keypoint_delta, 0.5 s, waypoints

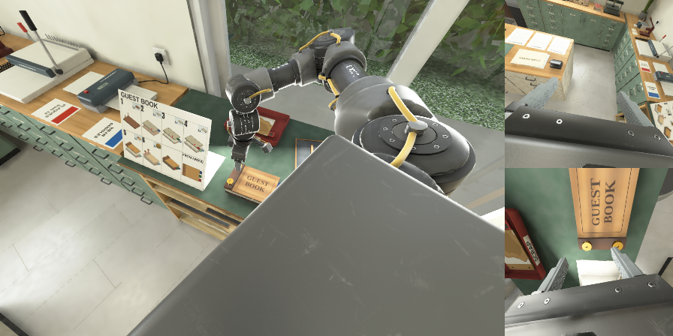R -41 607 458, -9 99 14, -23 11 -97, 80. L -641 128 -236, -75 56 36, 44 0 90, 110. Base. Head -46 56. Camera 754, 0 83 56, 100 0 0

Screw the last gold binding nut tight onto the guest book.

R532453449456467545488507539 L500500500 B500500500 E501500
